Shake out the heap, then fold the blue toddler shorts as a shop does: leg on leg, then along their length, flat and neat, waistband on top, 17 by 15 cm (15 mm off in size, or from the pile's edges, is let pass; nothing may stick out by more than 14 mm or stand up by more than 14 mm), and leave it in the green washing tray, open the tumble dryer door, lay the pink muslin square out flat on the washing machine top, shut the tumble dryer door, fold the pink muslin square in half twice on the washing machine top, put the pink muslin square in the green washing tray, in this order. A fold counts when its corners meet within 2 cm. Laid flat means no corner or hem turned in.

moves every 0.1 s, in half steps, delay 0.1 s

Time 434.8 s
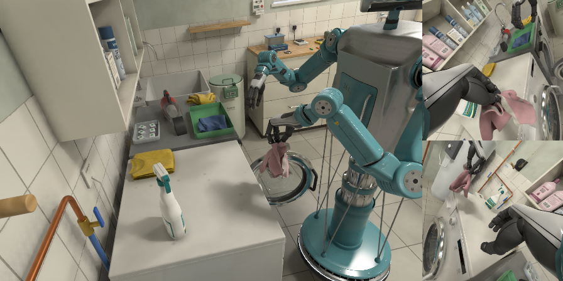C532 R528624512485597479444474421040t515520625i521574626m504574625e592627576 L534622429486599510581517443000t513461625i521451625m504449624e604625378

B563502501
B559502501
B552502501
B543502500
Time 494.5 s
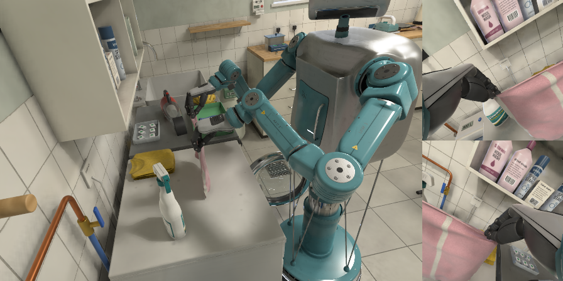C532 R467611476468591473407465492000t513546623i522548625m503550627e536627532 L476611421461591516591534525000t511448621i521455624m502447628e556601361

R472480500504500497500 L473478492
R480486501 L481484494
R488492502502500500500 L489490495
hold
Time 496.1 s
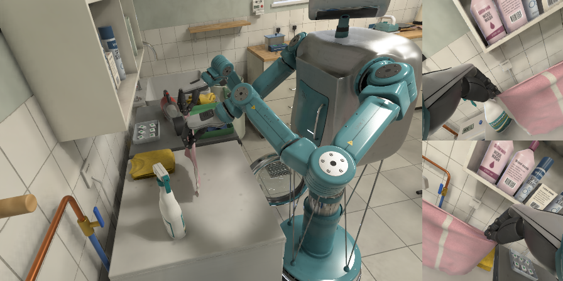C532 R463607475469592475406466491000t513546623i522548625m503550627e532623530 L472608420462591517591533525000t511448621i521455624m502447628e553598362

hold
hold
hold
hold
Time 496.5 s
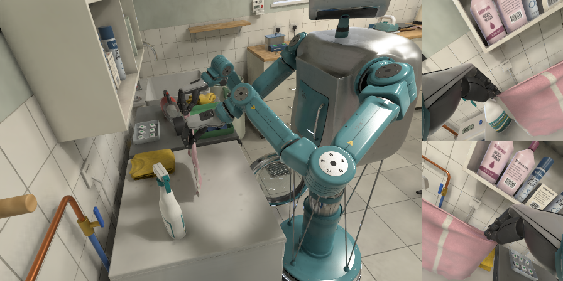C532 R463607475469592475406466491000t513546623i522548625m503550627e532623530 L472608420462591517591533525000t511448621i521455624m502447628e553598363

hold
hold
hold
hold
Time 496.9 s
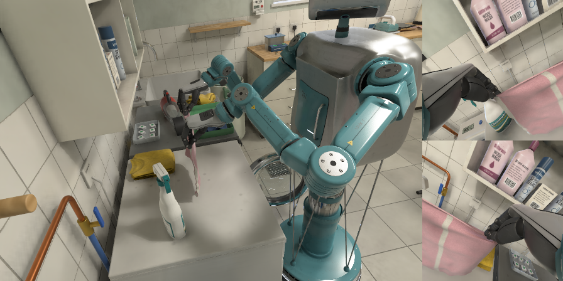C532 R463607475469592475406466491000t513546623i522548625m503550627e532623530 L472608420462591517591533525000t511448621i521455624m502447628e553598363

hold
hold
hold
hold
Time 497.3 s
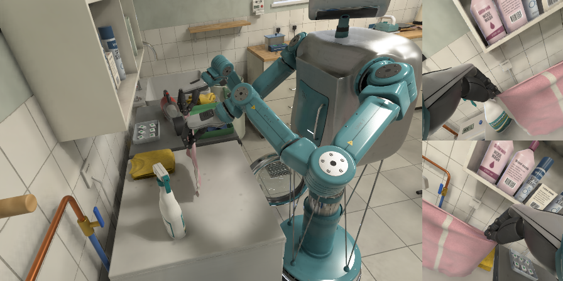C532 R463607475469592475406466491000t513546623i522548625m503550627e532623530 L472608420462591517591533525000t511448621i521455624m502447628e553598363

hold
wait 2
R494502503 L495500497
R490506503498500498500 L492500497498500500500
R484508502494500499500 L485500496
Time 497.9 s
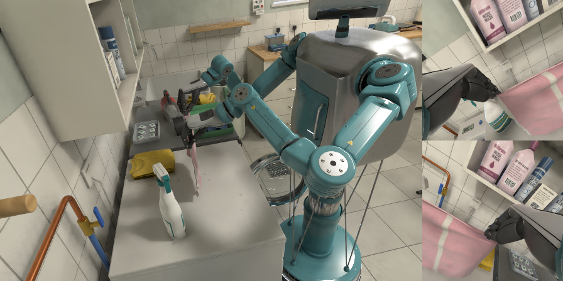C532 R462608475470592474406466491000t513546623i522548625m503550627e532623530 L472608420462591516591533525000t511448621i521455624m502447628e553598363

R478512501494502499500 L479502497496502499500
R474512500492502499500e497496508 L475502495
R472514500490502497500e498496512 L471500496496500499500
R470514500490500497500 L471500496
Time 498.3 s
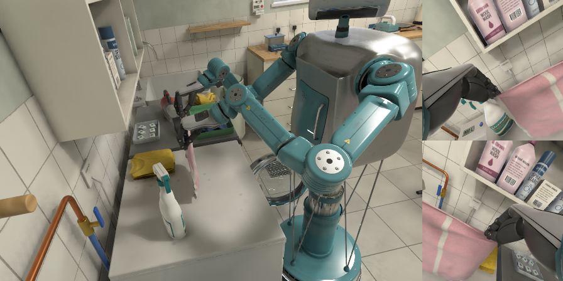C532 R458610474470590469406467493000t513546623i522548625m503550627e532623531 L467608420463592515591533523000t511448621i521455624m502447628e551597365

R470516500490500499500e497496508 L471500496496500501500
R470516500490500499500e497496508 L471502496496502501500
R470516500490500497500 L469500496496502499500
R474514500490502497500 L471500498496500499500
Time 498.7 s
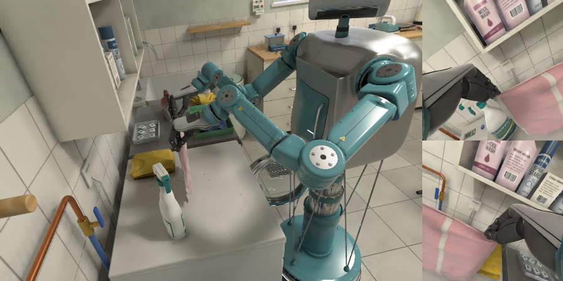C532 R452613473472588462405468496000t513546623i522548625m503550627e531623532 L461609419464592512592533522000t511448621i521455624m502447628e548596368

R476512499492502499500 L477500497
R482508500494500499500 L483500496498500500500
R488504500496500501500 L488500498
R494504501
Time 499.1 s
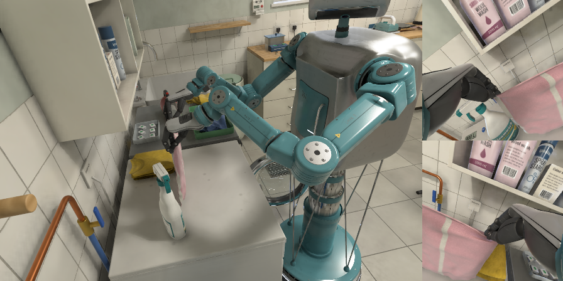C532 R448615473473586458405469497000t513546623i522548625m503550627e531622531 L457609419464593511592533522000t511448621i521455624m502447628e547595370

L498498498
R498500502
hold
hold
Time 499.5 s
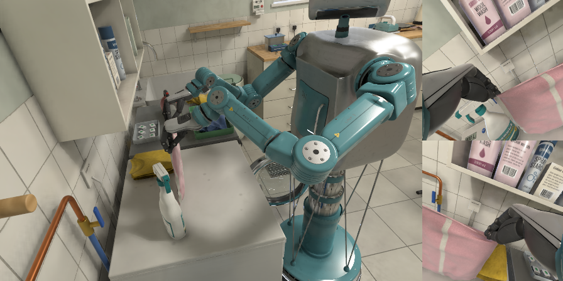C532 R447615473472586457405469498000t513546623i522548625m503550627e531622531 L456609419464593511592533522000t511448621i521455624m502447628e547595370

hold
hold
hold
hold
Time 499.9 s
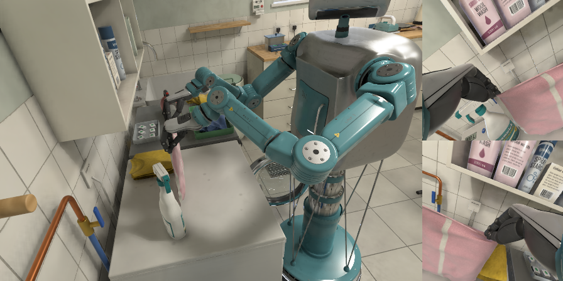C532 R447615473472586457405469498000t513546623i522548625m503550627e531622531 L456609419464593511592533522000t511448621i521455624m502447628e547595370

hold
hold
hold
R500506502 L500502498
R500512500498500498500 L500508498
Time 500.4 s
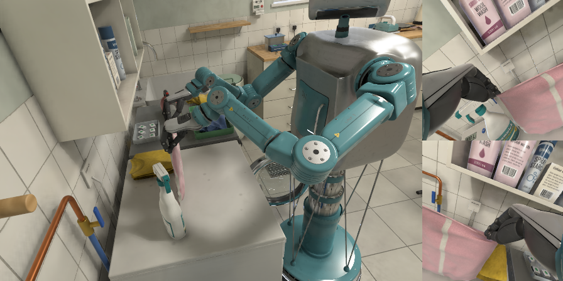C532 R447615473472586457405469498000t513546623i522548625m503550627e531623531 L456609419464593511592533522000t511448621i521455624m502447628e547595370

R500518500 L498514500498500500500
R500522500 L500520500
R504528501 L502524502498500502500e507508495
R506528501500500502500 L506526501
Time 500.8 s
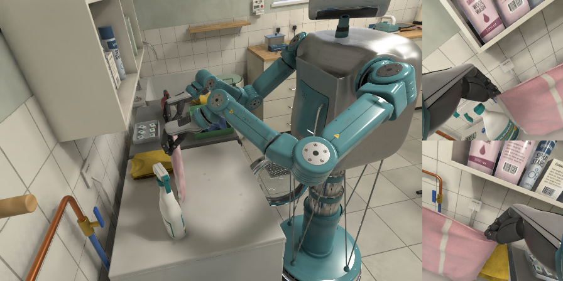C532 R447619472473586456405469498000t513546623i522548625m503550627e533625532 L456613419464593510592534521000t511448621i521455624m502447628e548597370

R514524502 L516522502501498504500
R521518503498500502500 L525518503
R523514505499500504500 L529516504500498502500
R523514505 L527514504498498502500
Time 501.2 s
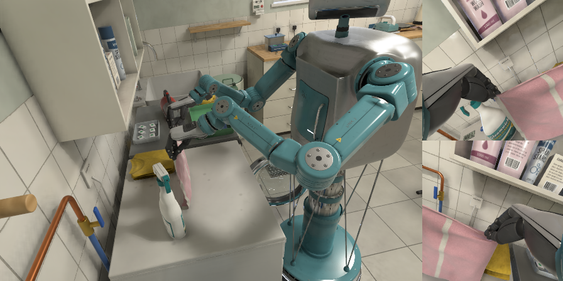C532 R450623473472585456405468498000t513546623i522548625m503550627e538628534 L460617419461592510591536522000t511448621i521455624m502447628e550600368

R523516505500500502500 L527516504498498502500
R523518505498500502500 L527518504498498502500
R521520505 L525520505501498504500
R521520505500500502500 L523520503499498504500
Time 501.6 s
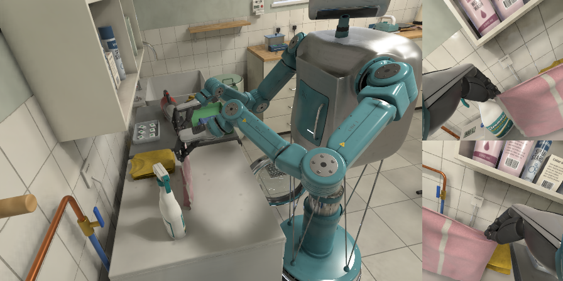C532 R455627474470584455406466498000t513546623i522548625m503550627e543632536 L465621420459591508589538524000t511448621i521455624m502447628e553604367

R521520503501500504500 L523522503498498502500
R521522503 L525522503498498502500
R521522503498500502500 L525524503500498502500
R521522505498500502500 L523522505500498502500e513512494
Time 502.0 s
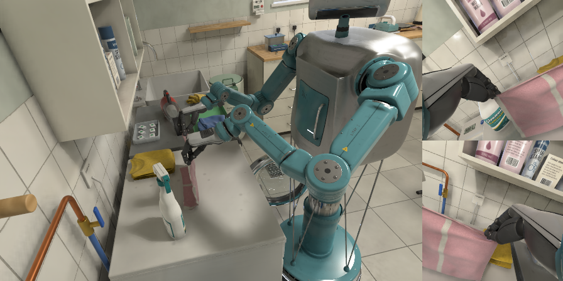C532 R460631474468584455407464498000t513546623i522548625m503550627e548635537 L470625421457590507588540525000t511448621i521455624m502447628e557608366

R519522506 L523524505498498502500e511510494
R519522506501500504500 L523524503498498502500
R519522504 L523524503498498502500
R521522503498498502500 L523522503501498504500
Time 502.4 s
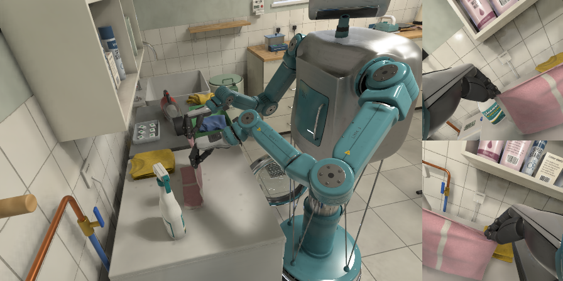C532 R464636475466583455408462498000t513546623i522548625m503550627e554638539 L475630422455589506587542526000t511448621i521455624m502447628e559611365

R521522503498500502500 L523522503
R521522503499500504500 L521522503498498502500
R519522504 L521522503498498502500
R519522506500500502500 L523522505498498502500
